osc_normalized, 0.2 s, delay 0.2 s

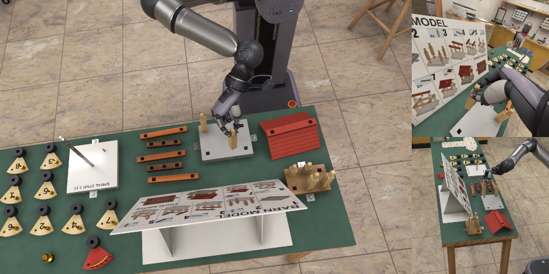R 551 -230 195, 48 16 -86, 31 -95 0, 1, tips 13 30 105, 13 48 106, 5 38 52, -9 36 47. Base. Camera 930 -272 958, -44 -3 -90, 11 99 -9

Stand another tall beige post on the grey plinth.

[-0.048, -0.137, -0.102, -0.009, 0.001, -0.169, 0.99, 0.000, 0.000, 0.000, 0.000, 0.000, 0.000, 0.000, 0.000, 0.000, 0.000, 0.000, 0.000, 0.000, 0.000, 0.000]
